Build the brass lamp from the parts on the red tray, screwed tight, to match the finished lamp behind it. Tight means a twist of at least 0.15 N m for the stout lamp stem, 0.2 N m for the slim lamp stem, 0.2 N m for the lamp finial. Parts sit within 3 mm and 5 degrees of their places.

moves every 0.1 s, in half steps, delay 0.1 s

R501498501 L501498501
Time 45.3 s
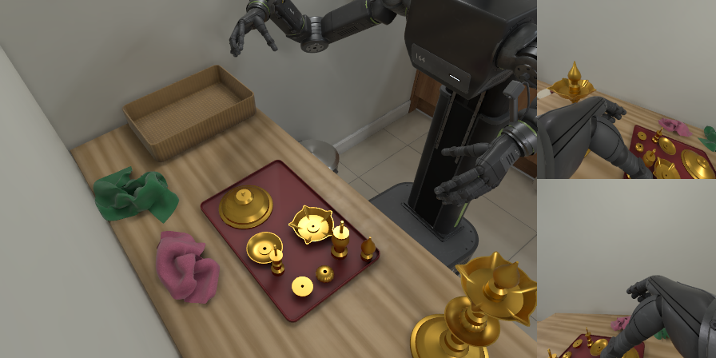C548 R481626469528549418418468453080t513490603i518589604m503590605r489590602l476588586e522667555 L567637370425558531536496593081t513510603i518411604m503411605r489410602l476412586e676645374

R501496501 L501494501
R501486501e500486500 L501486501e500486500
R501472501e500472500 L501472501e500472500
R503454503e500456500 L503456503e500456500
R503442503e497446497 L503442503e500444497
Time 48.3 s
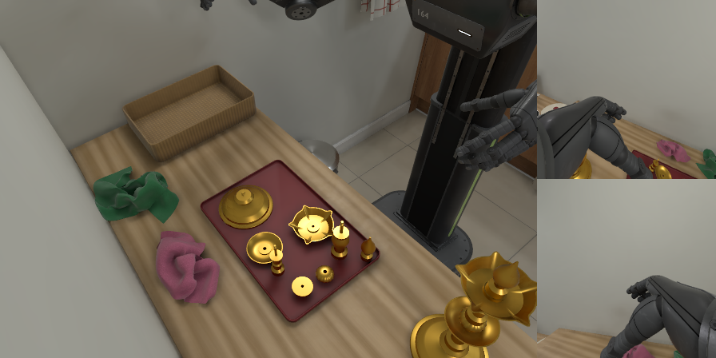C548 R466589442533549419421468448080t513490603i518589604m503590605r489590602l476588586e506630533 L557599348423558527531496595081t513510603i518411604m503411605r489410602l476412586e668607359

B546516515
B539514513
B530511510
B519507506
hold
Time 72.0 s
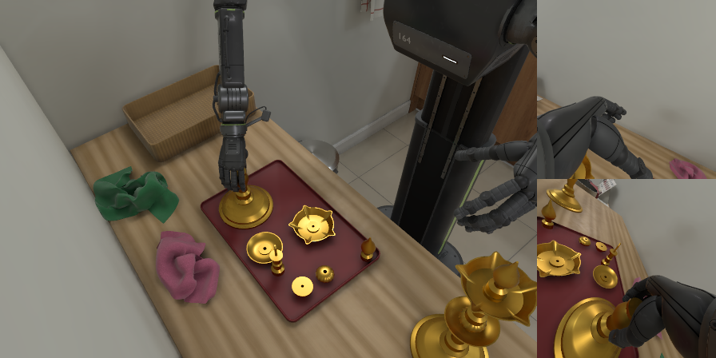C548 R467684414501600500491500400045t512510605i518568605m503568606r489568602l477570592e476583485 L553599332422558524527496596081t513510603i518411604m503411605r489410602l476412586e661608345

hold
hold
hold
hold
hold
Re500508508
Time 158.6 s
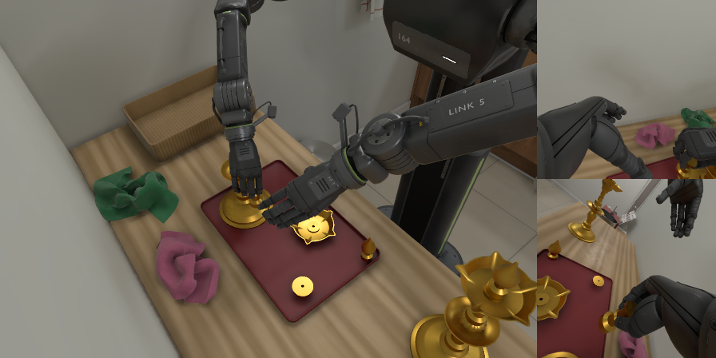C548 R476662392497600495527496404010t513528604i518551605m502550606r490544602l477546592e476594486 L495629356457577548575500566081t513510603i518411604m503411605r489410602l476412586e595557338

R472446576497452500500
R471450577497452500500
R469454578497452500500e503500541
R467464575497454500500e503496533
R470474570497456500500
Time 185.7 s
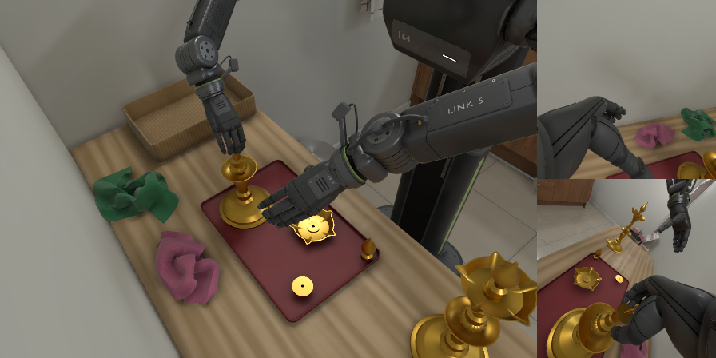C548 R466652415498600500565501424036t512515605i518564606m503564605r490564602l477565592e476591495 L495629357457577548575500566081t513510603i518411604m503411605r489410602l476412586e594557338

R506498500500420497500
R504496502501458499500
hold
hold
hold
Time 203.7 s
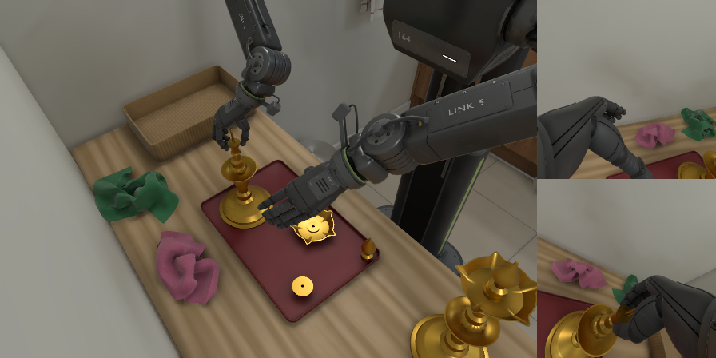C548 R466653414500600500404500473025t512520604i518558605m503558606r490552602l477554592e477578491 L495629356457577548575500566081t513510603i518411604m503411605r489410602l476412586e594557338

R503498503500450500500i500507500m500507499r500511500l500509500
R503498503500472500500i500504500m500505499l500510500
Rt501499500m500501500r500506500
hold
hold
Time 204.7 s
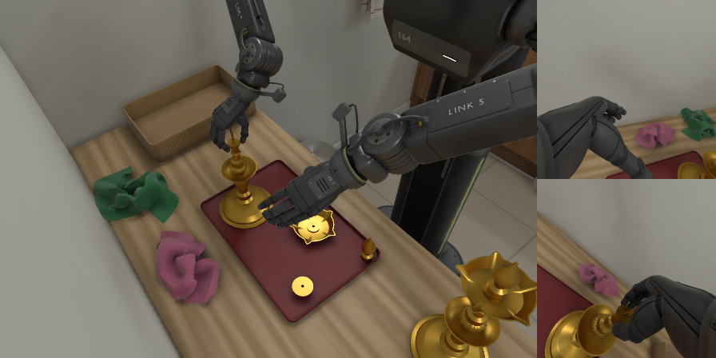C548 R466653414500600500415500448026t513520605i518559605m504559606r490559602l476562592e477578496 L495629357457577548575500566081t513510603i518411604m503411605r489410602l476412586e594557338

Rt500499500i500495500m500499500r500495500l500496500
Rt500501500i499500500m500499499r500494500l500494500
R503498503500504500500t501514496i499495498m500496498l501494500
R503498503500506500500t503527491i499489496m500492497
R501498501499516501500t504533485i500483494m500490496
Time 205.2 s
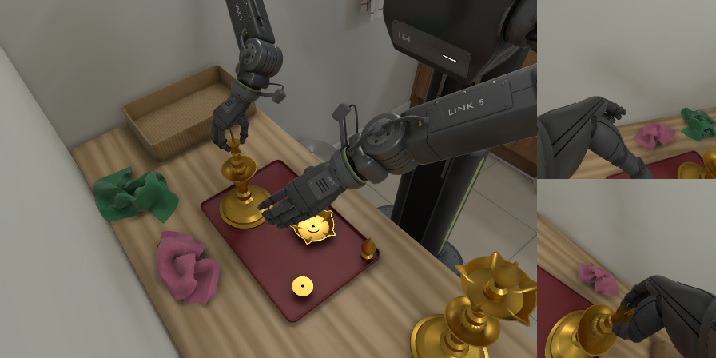C548 R466653414500600500414500450021t513523604i517557605m503557605r490552602l477554592e477578496 L495629356457577548575500566081t513510603i518411604m503411605r489410602l476412586e594557338

R500496500499524501500t503527489i500485496
R500494500499532501500t503528488i499484495m501489496r500499500
R500494500500536500500t503529487i499483494
R500494500500534500500
R500494500500530500500
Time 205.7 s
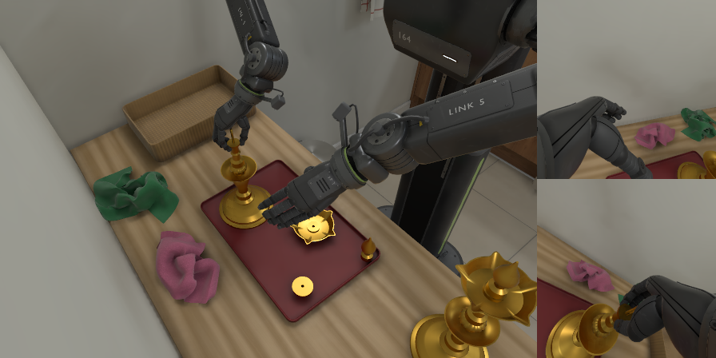C548 R466653414500600500405500468019t512525604i519555605m504557605r490551602l477553592e476579491 L495629356457577548575500566081t513510603i518411604m503411605r489410602l476412586e594557338

R499494501500526500500e501494475
R499494501500522503500
R499494501500518503500e502484476
R499494501500514500500e503480477
R499494501500512500500t507529487m500488495
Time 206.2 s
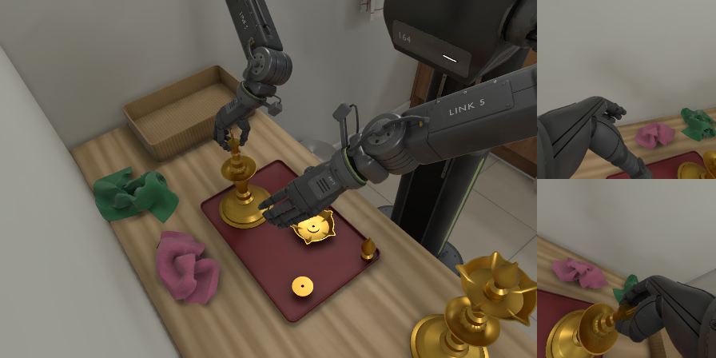C548 R466653414500600500402500483018t510525603i520555605m504557605r490551602l477553592e477578487 L495629356457577548575500566081t513510603i518411604m503411605r489410602l476412586e594557338

R499492501500510500500
R499494501499508501500
R499494501499506501500e503484489
Re503486489
hold
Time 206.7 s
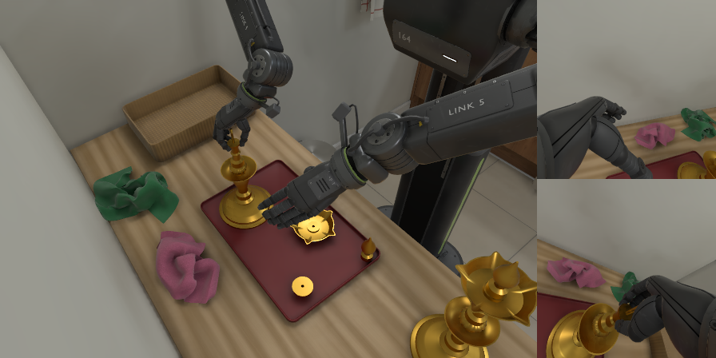C548 R466653414500600499401500488018t511525604i520555605m503556605r490551602l477553592e477576484 L495629356457577548575500566081t513510603i518411604m503411605r489410602l476412586e594557338

hold
R499492501500502500500t508529487i497484494m501489496
hold
hold
hold
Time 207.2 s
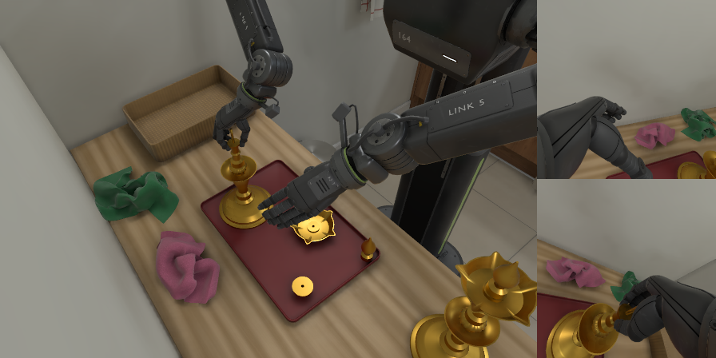C548 R466653414500600500401500488018t513525604i518555605m504556605r490551602l477553592e477575484 L495629356457577548575500566081t513510603i518411604m503411605r489410602l476412586e594557338

Rt503516495i499492498m500494498
R501492501500496503500t499500500i501500500m500501500
R501494501500476503500t499499500i500501500r500501500l500501500
R501494501500454500500t500499500i500501500m500501500r500502500l500502500
R503496503500436500500t500500499i500501500m500502500r500503500l500503500
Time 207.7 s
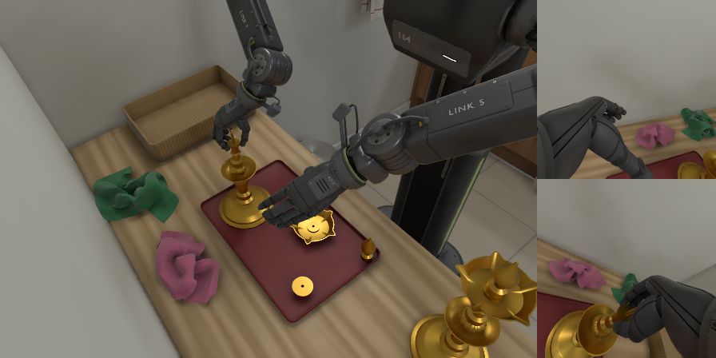C548 R466653414500600500404500473024t513521604i518557605m503558606r490552602l477555592e477575487 L495629356457577548575500566081t513510603i518411604m503411605r489410602l476412586e594557338

R503496503500432500500t500499499i500502499m500503499r500504500l500504500e498518562
R503498503500450500500t499493500i500508500m500507499r500509500l500510500
R503498503500472500500i499509500m500505499r500510500
Ri499505500m500502500l500507499
Rt500499500i499499500
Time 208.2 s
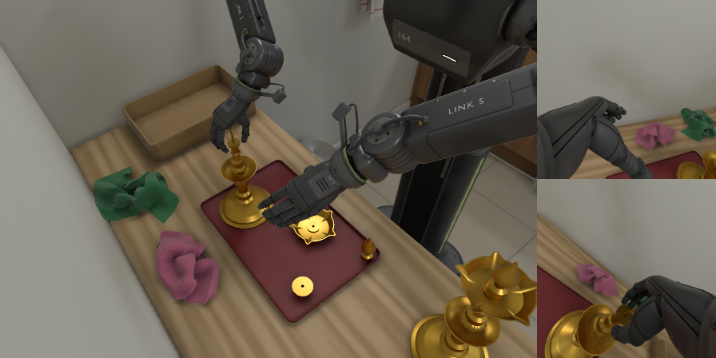C548 R466653414500600500414500448038t512514604i518566605m503564605r490563602l477565592e477577495 L495629357457577548575500566081t513510603i518411604m503411605r489410602l476412586e594557338

hold
hold
Rt500505500i500496500m500495500r500495500l500494500
Ri500496500
Ri500496500m500495500r500495500l500494500
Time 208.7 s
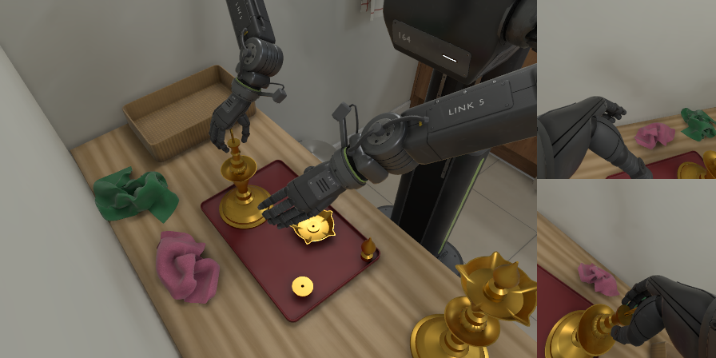C548 R466653414500600500415500448030t512518604i517561605m503560605r490560602l477562591e477577495 L495629357457577548575500566081t513510603i518411604m503411605r489410602l476412586e594557338

Rt500504500i500496500m500495500r500495500l500495500
Ri500496500m500500501r500495500l500495500
R501498501500502500500t500501500i500496500m500501500r500495500l500495500
R501498501500504500500t501506499i500498500m500497499l500498500
R501498501500508500500t502518495i500492498m500493498
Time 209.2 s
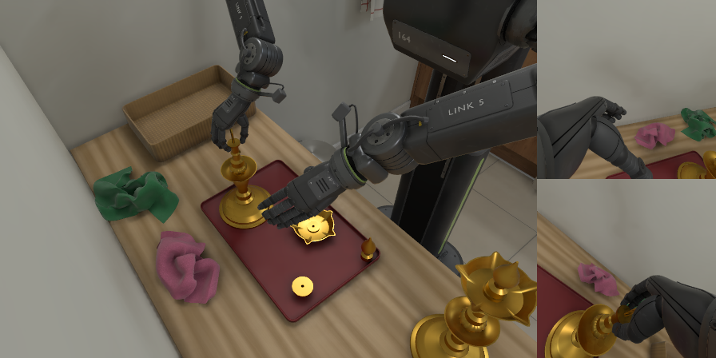C548 R466653414500600500414500449025t512520604i518558606m503559606r490553602l477555591e477577495 L495629356457577548575500566081t513510603i518411604m503411605r489410602l476412586e594557338

R501500501499516501500t502519494i500491497
R501498501499524501500t502520494i500490497m500494498
R501498501500532500500t502521493i499489496m500493497
R501496501500534500500t503522492
R501496501500534500500t504525491i499487496m501492497
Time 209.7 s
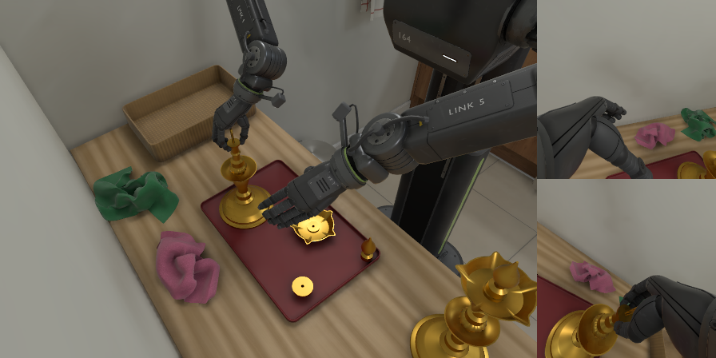C548 R466653414500600500406500466021t511523604i518556605m503557605r490553602l477555591e477578492 L495629356457577548575500566081t513510603i518411604m503411605r489410602l476412586e594557338

R500496503500530500500t506527489i499486496m501491497
R500496503500526500500t506528488i499485495
R500496503500520500500t507531487i498483494m500487496r500498500l500498500e501494480
R500496503499518501500r500497500l500497500
R500494503500514503500e503484477
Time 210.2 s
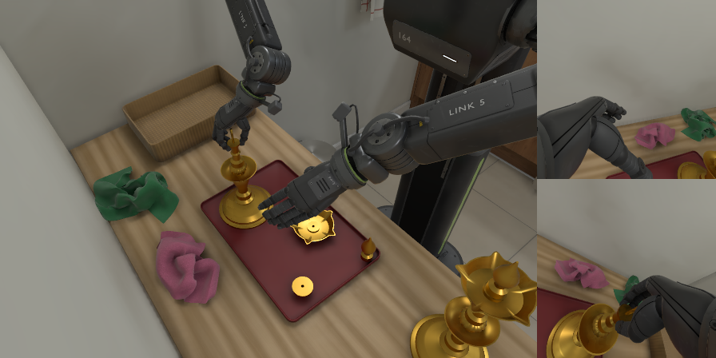C548 R466653414500600500402500481019t510524604i518555605m503557606r490551602l477553591e477578487 L495629356457577548575500566081t513510603i518411604m503411605r489410602l476412586e594557338

R500494503500512500500
R500494503500510500500e505478479
R500496503500508500500e503486483
Rt508530486i499482494
R500494503500504500500
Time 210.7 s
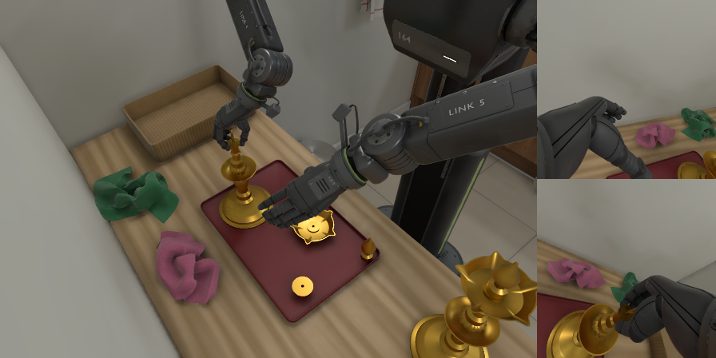C548 R466653414500600500401500488019t510524604i519555605m503557606r490550602l477552591e477575484 L495629356457577548575500566081t513510603i518411604m503411605r489410602l476412586e594557338

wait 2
R500496503
Rt509531486
hold
Rt505516495i498491497m501494498
Rt499500500i500499500m500499500
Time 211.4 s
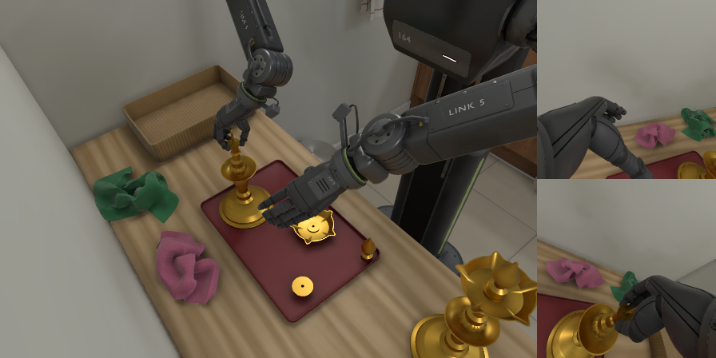C548 R466653414500600500401500488019t511524604i519555605m503556606r490550602l477552591e477575484 L495629356457577548575500566081t513510603i518411604m503411605r489410602l476412586e594557338

R500496503500476500500t500499500i500501500m500501500r500501500l500501500
R503496503500434500500t500499500i500501500m500502500r500502500l500502500
R504498504500394500500i500502500m500502500r500503500l500503500e499516592
R505498506500370500500t500499500i500503500m500503500r500504500l500504500e503526605
R504498507499366501500t500493499i500507500m500506499r500509500l500511500e507524595
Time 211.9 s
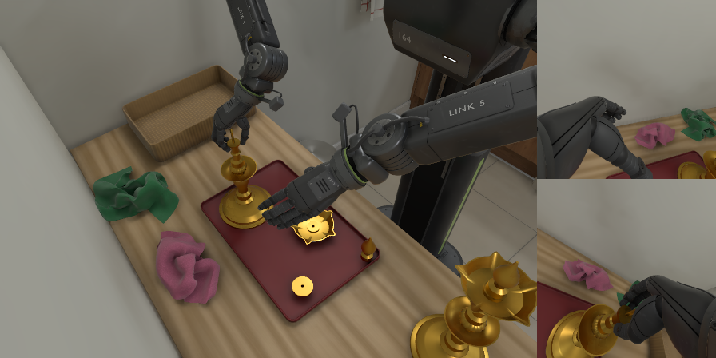C548 R466653414501600500412501452025t511520604i519558605m503559606r490552602l477554591e477577496 L495629356457577548575500566081t513510603i518411604m503411605r489410602l476412586e594557338

R503498506499372501500t501493500i499506500m500505499r500509500l500510500e508518570
R501498504496386501500t502496500i499503500m500503499r500509500l500508500
R500496500496422501500
R500494497494458503500
hold
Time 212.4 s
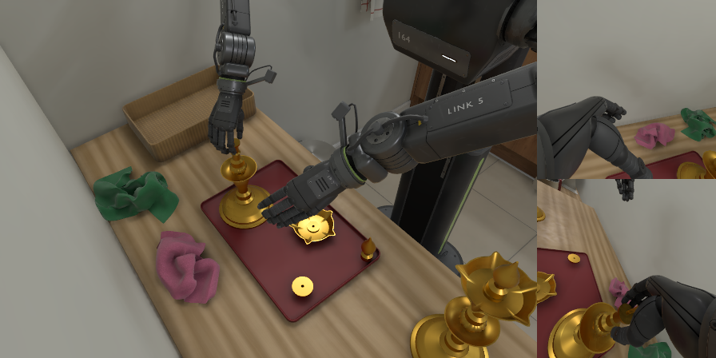C548 R466653415500600501473501404036t512514604i518563605m503564605r490564602l477566592e478578505 L495629357458577548575500566081t513510603i518411604m503411605r489410602l476412586e594557338

hold
hold
hold
Rt500505500i499495500m501495500r500495500l500495500
Re499510501
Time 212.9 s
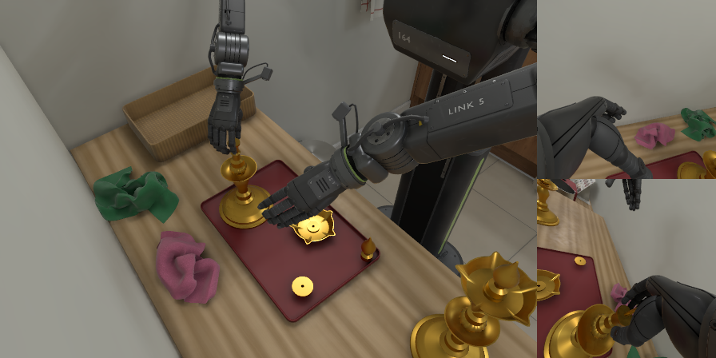C548 R466653414499600499477499403034t512516604i518562605m503563605r490563602l477565592e478578505 L495629357457577548575500566081t513510603i518411604m503411605r489410602l476412586e594557338

R503498500500502500500i500495500m500495500r500495500l500495500
Rt500504500i500495500m500495500r500495500l500495500e498516504
R503500503500504500500i500495500m500495500r500495500l500495500
R503500503501512499500t500498500i500499500m500498500r500495500l500495500
R503502503501546499500t501503499i500498499m500500499r500496500l500496500e497526500
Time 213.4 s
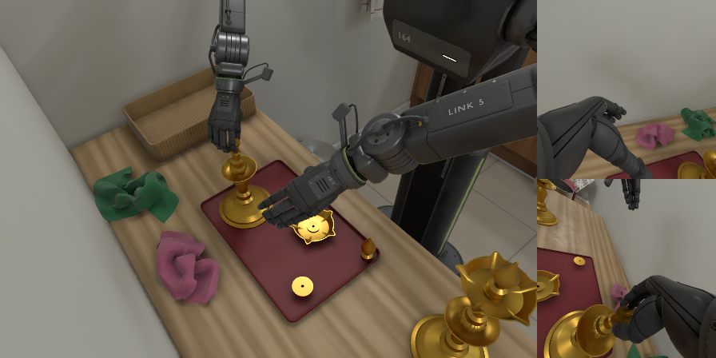C548 R466653414499600500474500403025t512519604i518557606m503557606r490555602l477556592e478580506 L495629356457577548575500566081t513510603i518411604m503411605r489410602l476412586e594557338

R501500501501584499500t501508498i500496498m500499499
R500498500499616501500t501512498i500493498m500497499
R500494497497630503500e488518440
R499494499496636504500i499493499m500495499r500499500l500499500e489498409
R499494499497634503500t503508498r500498500e493466385
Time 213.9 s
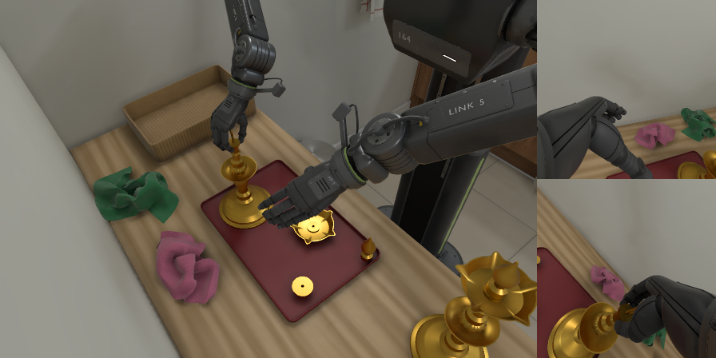C548 R466653414501600500410501456019t511524604i519555605m503557605r490552602l477553592e476585498 L495629356457577548575500566081t513510603i518411604m503411605r489410602l476412586e594557338

R497492500498598504500t503504499i499496499m500496499l500499500e499460405
R499492501500556506500t504505499i499496499e502470438
R501492504i499497499m500498499
Rt503507498
R501492504500502500500t503509498i499496499m500497499
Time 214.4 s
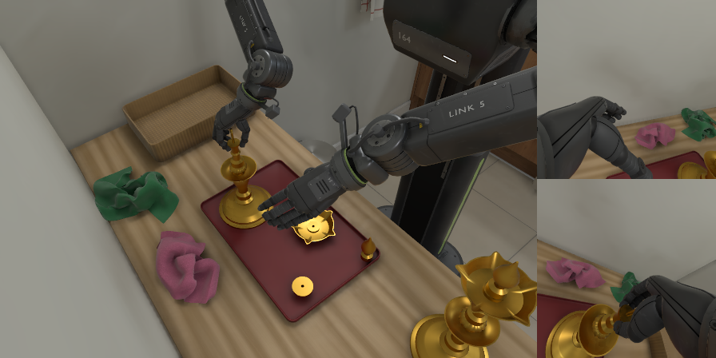C548 R466653413499600500401499488020t512523604i518554605m503557605r490551602l477553592e476580486 L495629356457577548575500566081t513510603i518411604m503411605r489410602l476412586e595557338

Ri499495499
hold
R501494504
Rt501505499i499497499m500498499
Rt500501500i500500499m500499500e502490496
R501494504500488500500t500499500i500501500m500501500r500501500l500501500
R501494504500466500500t500499500i500502500m500502500r500502500l500502500
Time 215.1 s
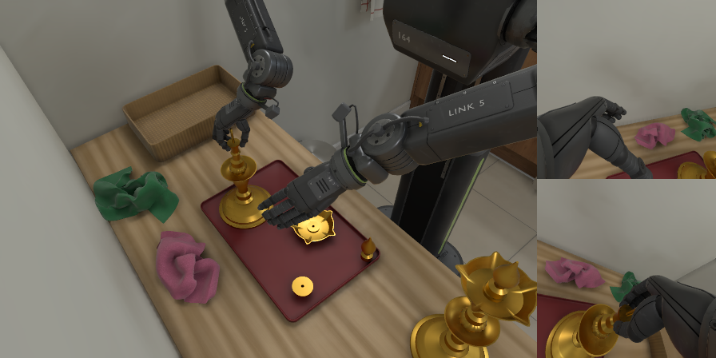C548 R466653414499600500401499488022t512522604i518555605m503557606r490551602l477553592e477579486 L495629356457577548575500566081t513510603i518411604m503411605r489410602l476412586e595557338

R503494503500444500500t500498500i500502500m500503500r500503500l500503500e502490540
R504496504500432500500t500498500i500502500m500503500r500504500l500503500
R504498504500438500500t500494500i500507500m500506500r500509500l500510500
R503498503500458500500t500494500i499508500m500504500r500509500l500510500
Rt500497500i499505500r500508500
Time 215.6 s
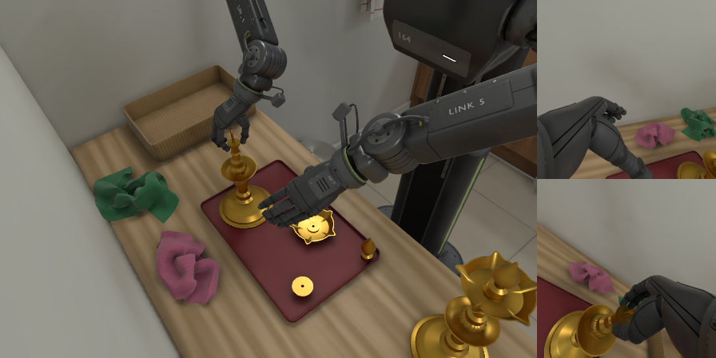C548 R466652414499600500412499453033t512517604i518561606m503563606r490558602l477561592e477578495 L495629357457577548575500566081t513510603i518411604m503411605r489410602l476412586e594557338

Ri500501500
R503500500i500499500
hold
Rt500503500i500497499m501497499r500497500l500497500
Rt500505500i500494499m501494499r500495500l500495500
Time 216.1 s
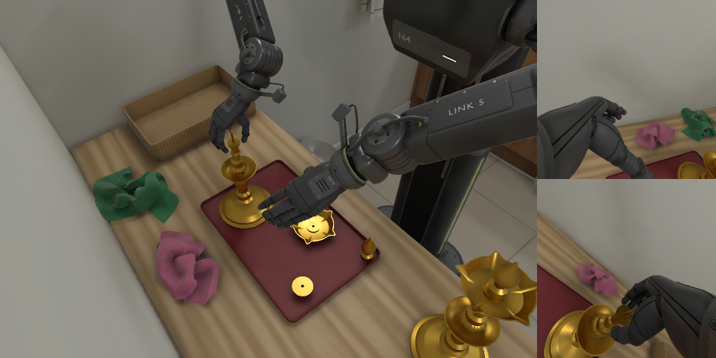C548 R466653414499600500415499448036t512515604i518564606m503564606r490564602l477565592e477578496 L495629356457577548575500566081t513510603i518411604m503411605r489410602l476412586e594557338

Rt500505500i500495500r500495500l500495500
Rt500504500i500496500m500495500r500495500l500495500
Rt500504500i500496500m500498500r500495500l500495500
R503498500500502500500t500501500i500495500m500501500r500495500l500495500
Rt500504499i500499500m500499500
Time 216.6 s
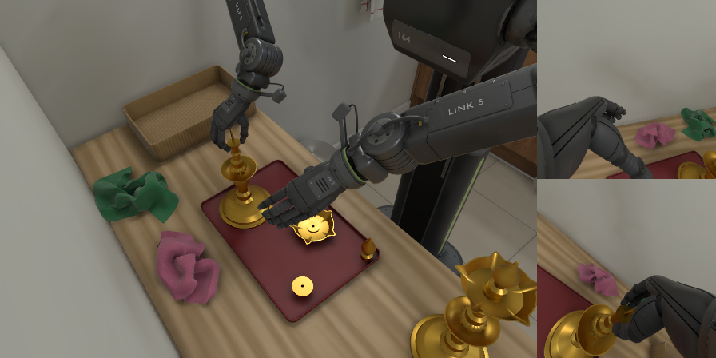C548 R466653414499600500415499448025t513520605i518558605m504559605r490556602l477557592e477578496 L495629356457577548575500566081t513510603i518411604m503411605r489410602l476412586e594557338

R501498501500504500500t502517495i499493498m500495498
R501498501500506500500t503528489i499487495m500491497
R501498501500514500500i499486495
R501496501499524501500t503528489i500484495m500491498r500499500l500499500
R500494500499532501500t504530487i500483494m500490497
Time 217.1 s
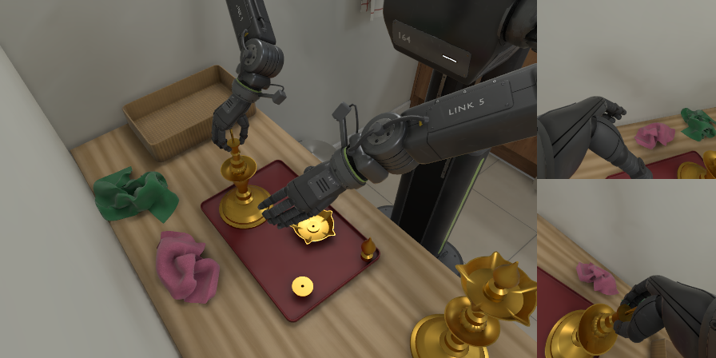C548 R466653414500600500412500453020t512524604i517556605m503557605r490553602l477555592e477578494 L495629356457577548575500566081t513510603i518411604m503411605r489410602l476412586e594557338

R500494500500534500500e500494467
R500494500500534500500t506531486i498483494m500489496r500498500l500498500
R500494500500530500500
R499494501499526501500
R500494503499522501500
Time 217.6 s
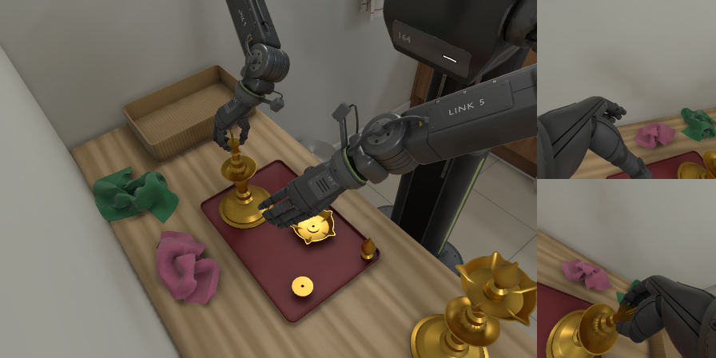C548 R466653414500600500403500475019t508524603i518555605m503557605r490551602l477552592e477578489 L495629356457577548575500566081t513510603i518411604m503411605r489410602l476412586e594557338

R500494503500520500500
R500494503500516500500t510531486m501489496e502488482
R500494503500514500500
Re505478479
R500494503501510501500t512531486
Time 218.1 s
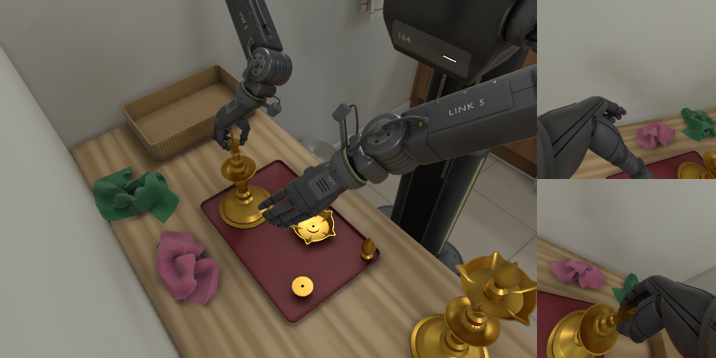C548 R466653414500600499401500485019t508524603i518555605m503557605r490551602l477552592e477577486 L495629356457577548575500566081t513510603i518411604m503411605r489410602l476412586e594557338

hold
hold
hold
Rt507524490i499486495m500490496
R498494504499498501500t503510498i499495499m500496499
R498494504500478500500t500499500i500501500m500501500
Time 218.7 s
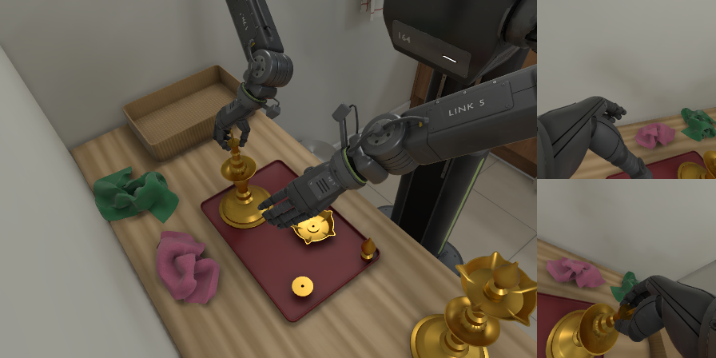C548 R466653414500600500401500488018t512525604i519555605m503557605r490551602l477552592e477576484 L495629356457577548575500566081t513510603i518411604m503411605r489410602l476412586e594557338

R501494504500454500500t500499500r500502500l500502500
R501494504500436500500t500499499i500502500m500502500r500503500l500503500
R503496506500432500500t500500499i500502500m500503500r500503500l500503500e498518565
R501496504499450501500t499496500i500505500m500505500r500506500l500506500
Rt500493500i499508500m500505500r500509500l500510500
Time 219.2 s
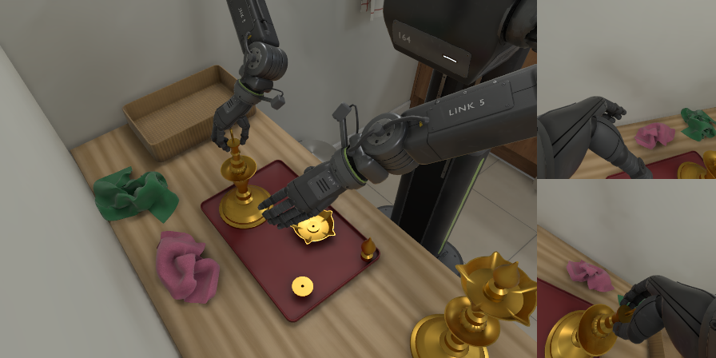C548 R466653414500600500411500455026t512520604i519559605m503560606r490554602l477555592e477577494 L495629357457577548575500566081t513510603i518411604m503411605r489410602l476412586e594557338

Ri499507500m500502499r500509500l500509500
R503500500500496500500t501497500i499502500l500506500
Ri500499500
hold
hold
